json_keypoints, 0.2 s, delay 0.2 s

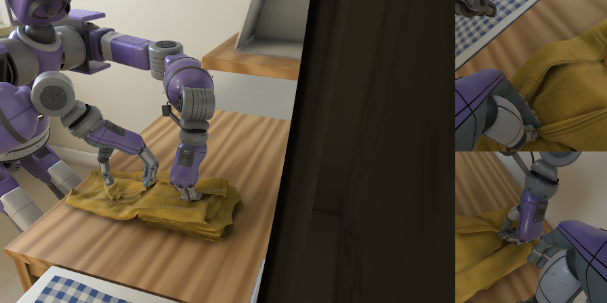R 512 -208 163, 0 0 -100, 80 60 0, 56, tips 15 11 125, 21 82 125, 4 83 125, -12 83 122. L 580 -73 66, -2 41 -91, -5 91 41, 0, tips 11 -44 123, 20 -51 125, 3 -54 127, -13 -52 122. Base. Camera 942 -727 592, -33 81 -49, 92 39 3
{"right": {"points": [512.3, -208.3, 283.3, 482.0, -231.3, 163.3, 542.8, -185.3, 163.3], "thumb": [15.3, 11.4, 124.6], "index": [21.1, 82.5, 125.3], "middle": [4.0, 83.0, 125.2], "ring": [-12.3, 83.3, 121.5]}, "left": {"points": [582.1, -121.7, 175.6, 579.2, -63.5, 70.3, 580.2, -81.7, 62.1], "thumb": [10.9, -43.9, 122.9], "index": [20.1, -51.0, 125.4], "middle": [2.6, -54.0, 126.7], "ring": [-12.8, -51.6, 121.6]}, "base": [0.0, 0.0, 0.000]}

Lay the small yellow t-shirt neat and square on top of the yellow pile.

{"right": {"points": [512.3, -208.3, 283.3, 481.8, -231.4, 163.3, 543.1, -185.2, 163.3], "thumb": [15.4, 11.4, 124.7], "index": [21.1, 82.7, 125.3], "middle": [4.0, 83.5, 125.0], "ring": [-12.3, 83.5, 121.6]}, "left": {"points": [582.2, -121.6, 175.7, 578.6, -50.1, 76.3, 581.0, -95.0, 56.1], "thumb": [15.7, -25.8, 124.8], "index": [21.1, -67.9, 125.5], "middle": [4.6, -67.3, 125.4], "ring": [-12.7, -66.6, 121.6]}, "base": [0.1, 0.0, 0.000]}
